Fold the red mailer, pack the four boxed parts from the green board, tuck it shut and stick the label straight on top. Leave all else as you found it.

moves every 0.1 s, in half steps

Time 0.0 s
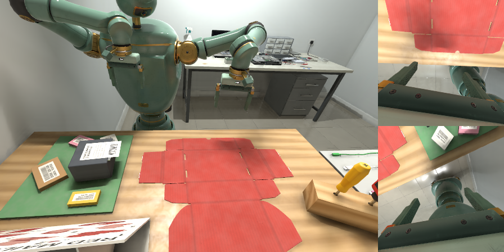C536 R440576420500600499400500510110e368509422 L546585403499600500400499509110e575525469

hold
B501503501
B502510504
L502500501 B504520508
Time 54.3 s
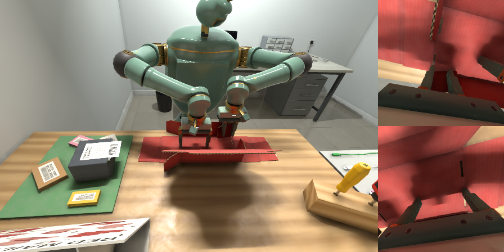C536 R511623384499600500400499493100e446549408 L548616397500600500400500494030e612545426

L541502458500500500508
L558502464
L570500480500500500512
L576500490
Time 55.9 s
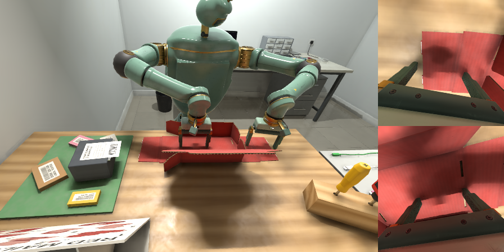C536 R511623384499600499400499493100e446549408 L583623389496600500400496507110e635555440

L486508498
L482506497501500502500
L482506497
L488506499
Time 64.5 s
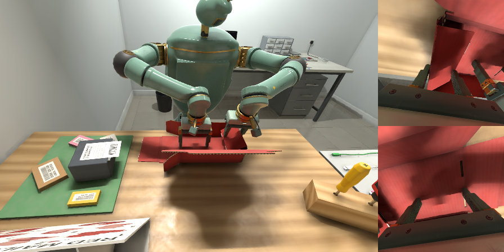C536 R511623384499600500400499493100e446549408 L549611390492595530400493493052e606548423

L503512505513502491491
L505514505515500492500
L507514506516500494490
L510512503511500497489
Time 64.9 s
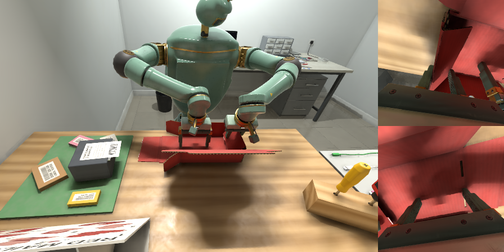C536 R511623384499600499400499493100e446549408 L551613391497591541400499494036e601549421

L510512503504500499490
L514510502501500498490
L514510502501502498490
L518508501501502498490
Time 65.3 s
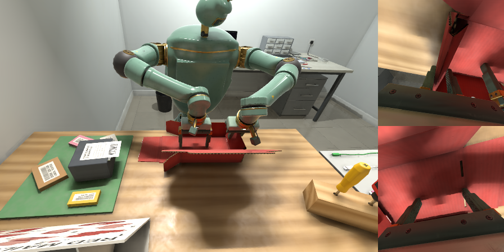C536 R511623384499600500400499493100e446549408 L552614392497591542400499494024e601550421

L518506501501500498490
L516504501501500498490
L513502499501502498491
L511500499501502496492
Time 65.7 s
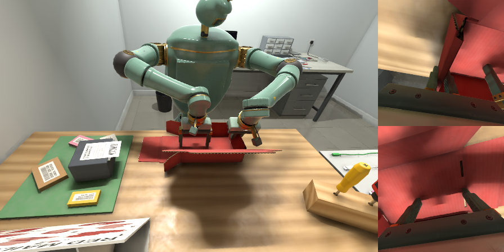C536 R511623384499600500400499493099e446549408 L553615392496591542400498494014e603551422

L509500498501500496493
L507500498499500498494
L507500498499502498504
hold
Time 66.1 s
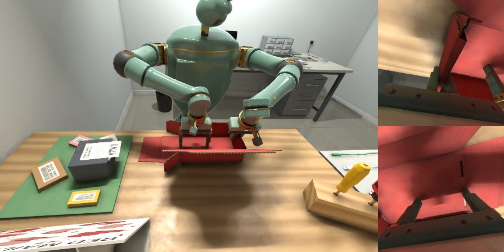C536 R511623384499600500400499493099e446549408 L554615392496591542400499494017e603551422

L504506499501500498500
L504520499
L505534497501500498497
L505534497
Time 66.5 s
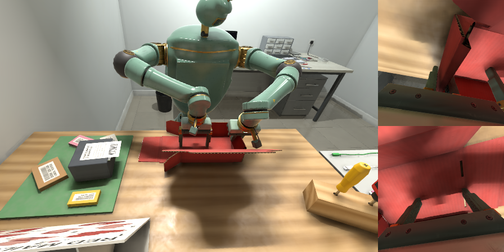C536 R511623384499600499400499493099e446549408 L554618392496590542400499494015e603553421

L504528499
L506528500
L506530502
L505532504
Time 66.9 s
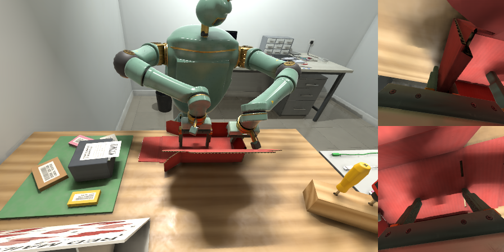C536 R511623384499600499400499493099e446549408 L554620391497592539400499494014e603554422

L505534504509500498486
L505532505
hold
hold
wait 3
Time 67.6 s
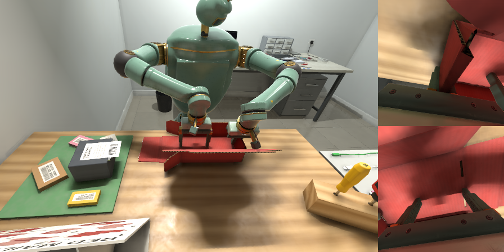C536 R511623384499600499400499493099e446549408 L554621391497593537400499494009e604554422

hold
L504530507513500499510
L504532507513500499505
L504534507
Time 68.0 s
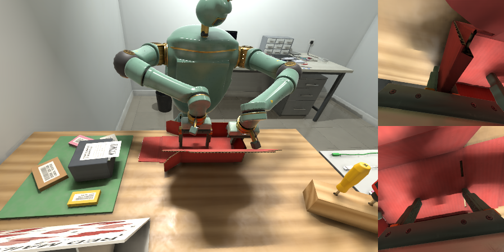C536 R511623384499600499400499493099e446549408 L554621391497593536400499494014e604554422

hold
hold
hold
hold
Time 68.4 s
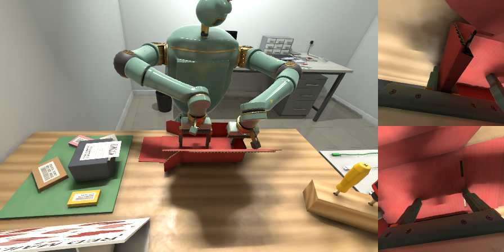C536 R511623384499600499400499493099e446549408 L554621391497594535400498494014e605554422

hold
hold
hold
L504532509
L504534509
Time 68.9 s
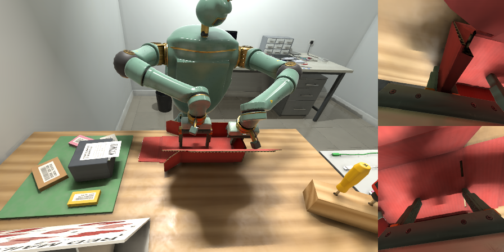C536 R511623384499600499400499493099e446549408 L554621390497594535400499494014e605555422

hold
hold
L505534512
hold
hold
L505536512
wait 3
L505536512
hold
hold
L505536512521500498486
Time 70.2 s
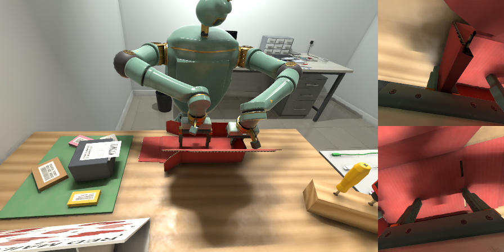C536 R511623384499600499400499493099e446549408 L554622390497594534400498494014e605555422

L505538512
hold
hold
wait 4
L505538512521500500510
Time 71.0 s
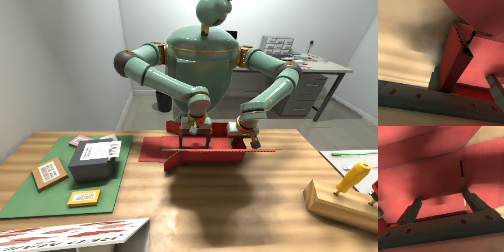C536 R511623384499600499400499493099e446549408 L554622390497594534400499494010e605555422

L505538512521500500504
hold
hold
hold
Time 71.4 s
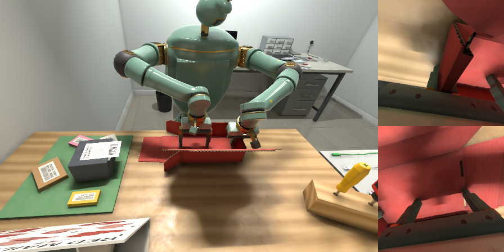C536 R511623384499600499400499493099e446549408 L554622390497594534400498494014e605555422

hold
hold
hold
R501522502 L506536514
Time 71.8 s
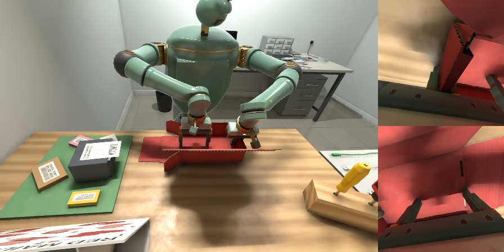C536 R511623384499600499400499493099e446549408 L554622390497594534400498494014e605555422

R504522507 L510536517 B502497500
R511522513 L516536523 B505494500
R514522516 L520538526 B506492500
R516522517 L521538529 B507491500
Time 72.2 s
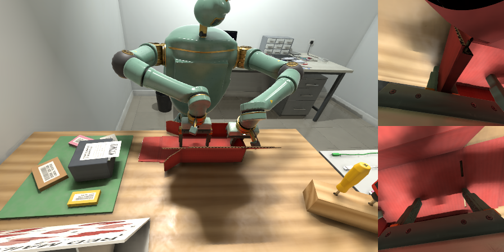C536 R511623384499600499400499493099e446549406 L554622390497594534400498494014e606554421

R515522519 L521538529 B507491500
R514522516 L521538529 B507492500
R511522513 L518538526 B506493500
R506522508 L513538520 B503495500
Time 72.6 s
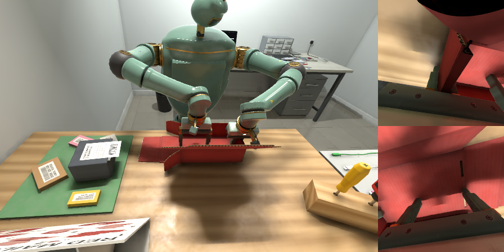C536 R511623384499600499400499493099e445548402 L554622390497594533400498494014e607554420

hold
R499522502
hold
hold
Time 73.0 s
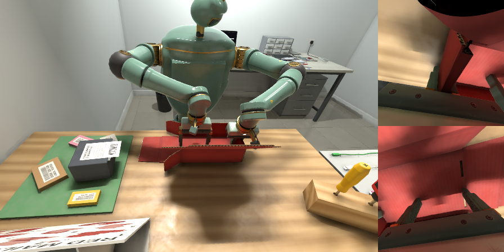C536 R511623384500600499400499493099e445548402 L554622390497594533400498494014e607554420

R500506494500500500500 L501494498504500499508
R500510494 L502482501509500498516
R499514496 L502476509518500501500
R499516502 L499472510516498501500
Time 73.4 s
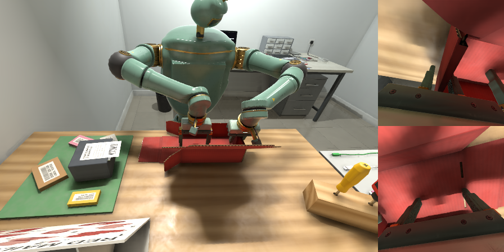C536 R511623383499600499400499493099e445548402 L554618391497593538400499494030e607552420

R499520502 L500448500496498499500
R499522502 L505422489476502497512
L527418485467512499500
L549430481468524501520
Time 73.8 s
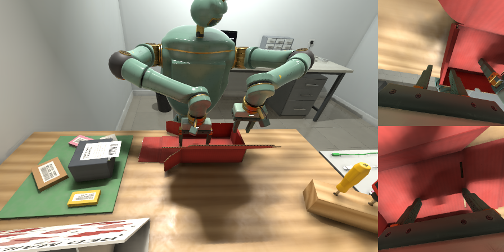C536 R511623383499600498400499493099e445548402 L558602389499598520400499500056e612542424

L571448477472534503500
L579464470476542504514
L562480449484544504500
L535494427495542503507
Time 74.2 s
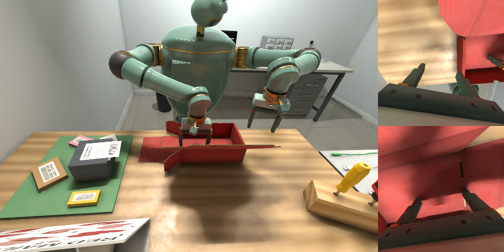C536 R511623383499600498400499493099e445548402 L573594379499600504405498531083e622541431

L506506414506538502500
L486512409510532503507
L480512411510528503500
L480512417510526501500
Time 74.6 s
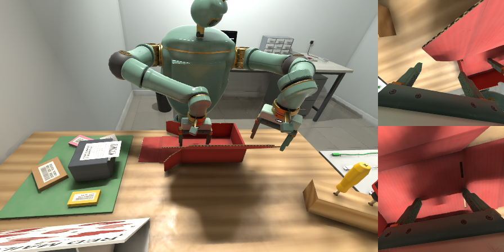C536 R511623383499600499400499493099e445548402 L571596360498599512415492553090e606546420

L485510444506518500500
L490508476
L498504493498502499500
hold
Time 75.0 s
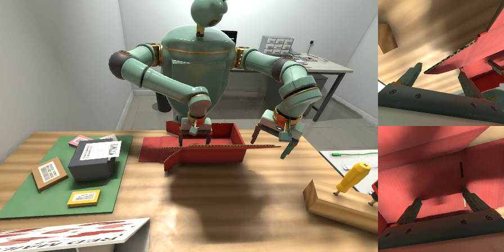C536 R511623383499600498400499493099e445548402 L569597355499599513419491558090e594548416

hold
hold
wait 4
L501504498
hold
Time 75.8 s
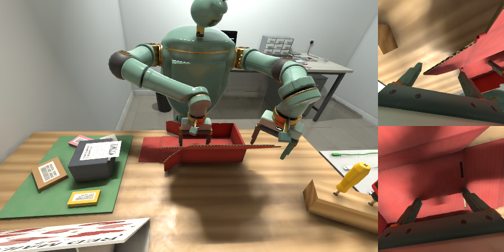C536 R511623383499600499400499493099e445548402 L569597355499599513419492557090e594548416

hold
L496500499
L480496498498498499500
L462490502496496499494
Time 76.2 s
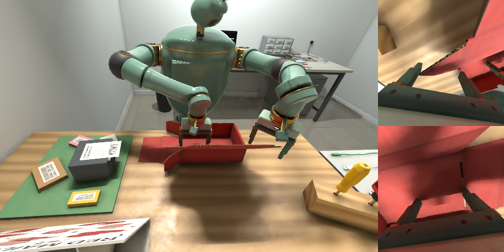C536 R511623383499600499400499493099e445548402 L566596355499599512418493557090e594548415

L464482510498492499500
L474474518500490500486
L477468523500490500500
L472466525501488498488
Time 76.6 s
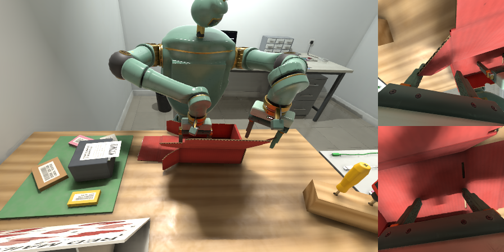C536 R511623383499600499400499494099e445548402 L561590360499599511413494549062e595544417

L469468520501482498500
L463474514501476498500
L456480508500474500500
L452490507499476502500
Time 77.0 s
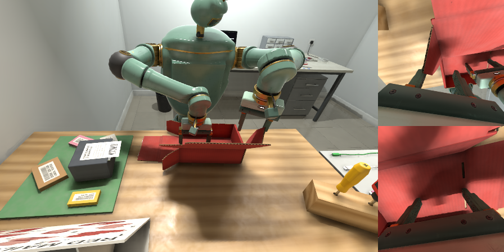C536 R511623383499600498400499494099e445548402 L552584363498599510406495533060e593538417

L450500507498480508500
L453510505494484515500
L457518492493490519500
L462522479495496519500
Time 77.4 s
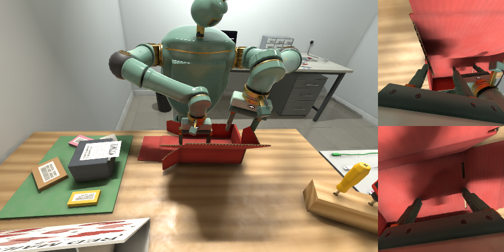C536 R511623383499600498400499494099e445548402 L543586363487599506404486523060e593539417

L476518483497498512500
L493506496499500502500
L511490512502504492500
L523480521507508483500
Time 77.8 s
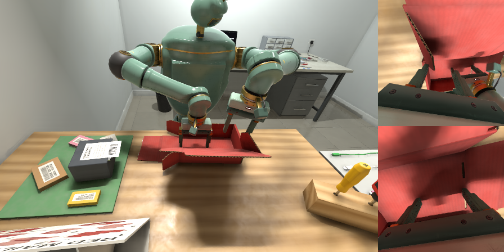C536 R511623383499600498400499494099e445548402 L542586363488599506404487524060e592540417

L528474527509510482500
L530468527509512484500
L532460528505516491500
L536458521500524500500
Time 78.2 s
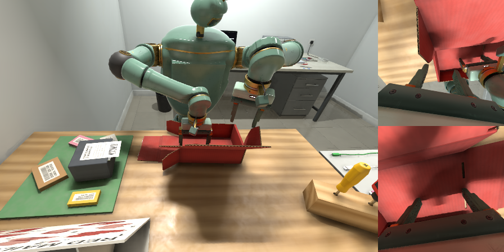C536 R511623383499600498400499494099e445548402 L549579369498599511406495535060e594534419

L554476499487540515500
L573498477475556530500
L584508468469562537500
L581510465470560539504
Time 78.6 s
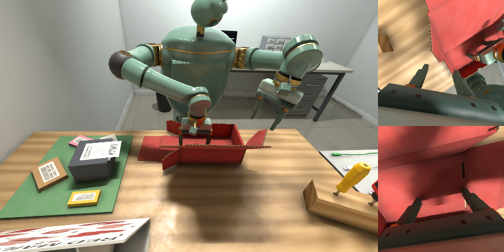C536 R511623383499600498400499494099e445548402 L565577365477597496431487571060e613542424

L563522460474556547500
L543534452478548554506
L524542453487538554500
L508542457492528552500
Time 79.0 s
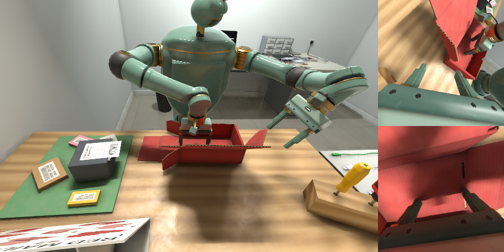C536 R511623383499600498400499494099e445548402 L573584355439579497466477591070e618559426

L501536461495522546500
L500522477499514527500
L496510493500504508500
hold
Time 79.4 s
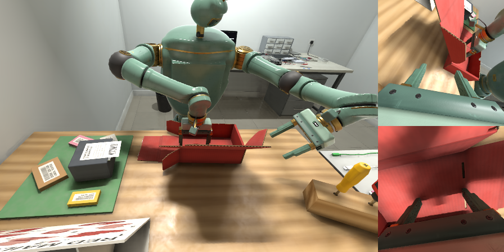C536 R511623383499600498400499494099e445548402 L574588351426568501477474594070e610562421

hold
hold
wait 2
L500498500
hold
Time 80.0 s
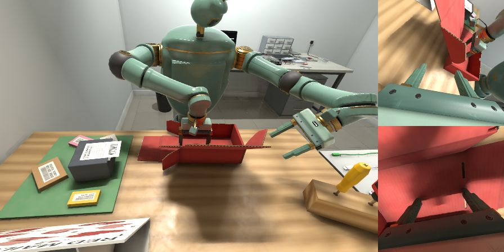C536 R511623383499600498400499494099e445548402 L574588351427568501477474594070e610562421

hold
L495502496
L476502491500502500500e478506490
L454502487500506500500e459506484
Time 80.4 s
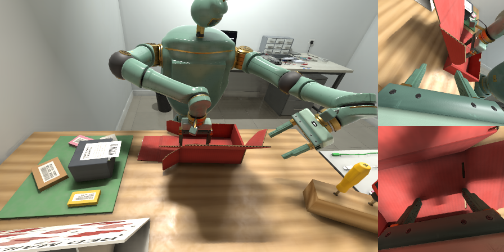C536 R511623383499600498400499494099e445548402 L571587350426568501477474594070e608563420

L443502488
L444500490500504500495
L444496499
L445494505500502500487
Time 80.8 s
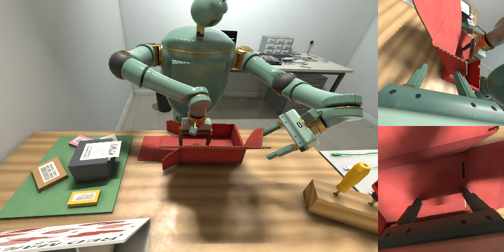C536 R511623383499600498400499494099e445548402 L559587349426568503481474595065e602564418

L446498507
L447504504500500500481
L455510498
L459516497500500500479
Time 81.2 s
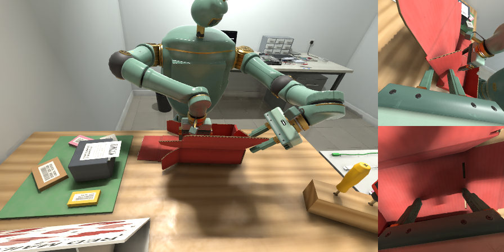C536 R511623383499600498400499494099e445548402 L549587350427568503480474595033e600566417

L467524493
L474530490
L475530493
hold
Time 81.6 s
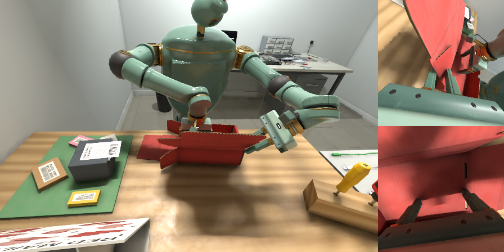C536 R512623383499600499400499494099e445548402 L547589349426567504480473594021e597566416

hold
hold
L492510500498506499517
L506498502496508499529
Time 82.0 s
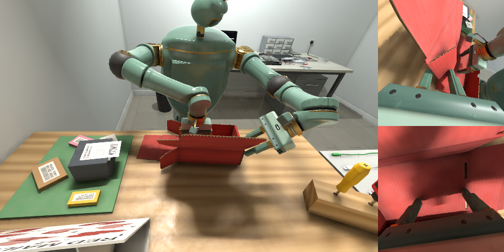C536 R512623383500600498400499494099e445548402 L546590349426567506483473595049e596566416

L530486502497504497500
L556480508
L562486507
R498518501 L559492513501500498500
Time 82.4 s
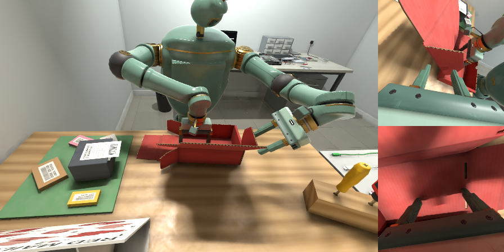C536 R512623383500600498400499494099e445548402 L557586351427568506484474595050e601564417

R498502501 L540496534509490482500
R498480501 L525502559519480464500e572494533
R498454501500500500480 L517502580524476453500
R489426501500504500500 L518498597528470446500
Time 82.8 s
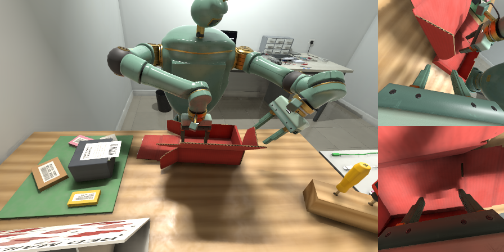C536 R511616383499600499400499495079e444544402 L563586365448585507461470587050e615563424

R482410499502508499477 L519502603531464442500
R478404498502510499500 L512504595530458444500
R480416496502510501500 L500508579525450449495
R490454499 L479516550511438460500
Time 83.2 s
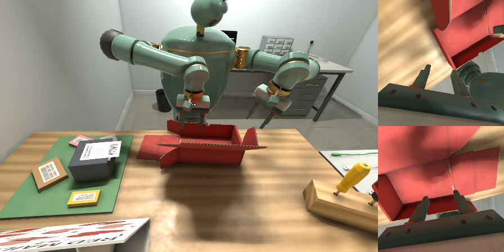C536 R507597382500600500400500501059e439533406 L564588384482598512424478561045e622550429

R498488499 L464526525500430471491
L456532510493426475500
L457536506490430476494
L467550507492446483500
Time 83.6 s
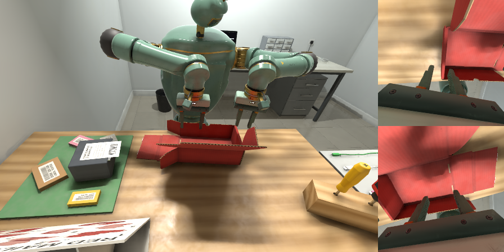C536 R507597382500600500400500501059e440532406 L555596386497600502401497513035e617544427

L477562506494464490495
L491566504497484495500
L498564501498496499494
L499564502
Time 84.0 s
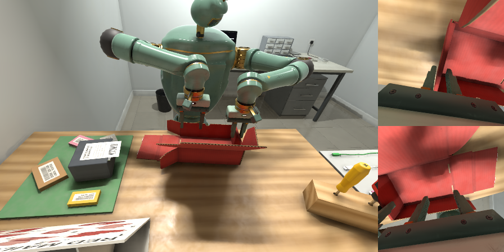C536 R507597382500600500400500501059e440532406 L553611387500600500400500501024e615549424

L501556502e502544499
L499532502
L499508502500500500483
L499500502
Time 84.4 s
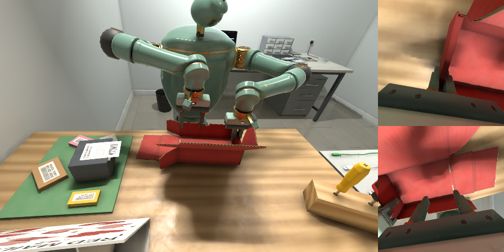C536 R507597382500600500400500501059e440532406 L553616387500600500400500501009e615555424

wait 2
L499500502500500500497
L499502502
L500504500
hold
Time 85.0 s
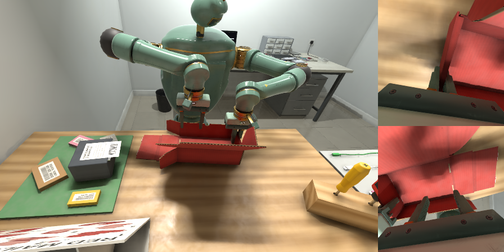C536 R507597382500600500400500501059e440532406 L553616387499600500400499501009e615555424

hold
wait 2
R509498498500498500500 L509504505501498498500
R520498497500494500500 L520504510501494498500
R528500496500490500500 L527504514501490498500
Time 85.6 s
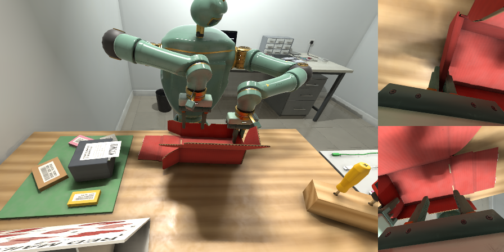C536 R510597381500600501400500498059e442532406 L555616388499600500400499498009e617555425

R531500494500488500500 L529504515501488498500
R526500495500488500500 L527504514501488498500
R516498494499492498487 L523504513501492498500
R469494485497496489500 L514504508501496498500
